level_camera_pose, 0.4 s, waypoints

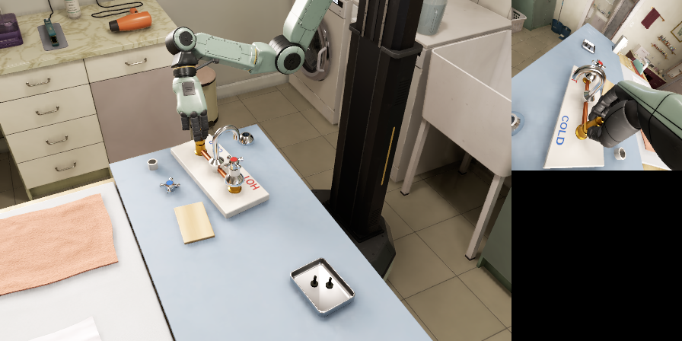R -166 859 1182, 0 100 0, 20 0 -98, 11, tips 20 39 149, 31 68 150, 9 70 150, -14 52 67. Base. Camera 957, 0 65 76, 100 0 0
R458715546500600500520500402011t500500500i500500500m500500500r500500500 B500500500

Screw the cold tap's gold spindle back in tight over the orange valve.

R458715545500600500458500409000t502519494i498490496m499490496
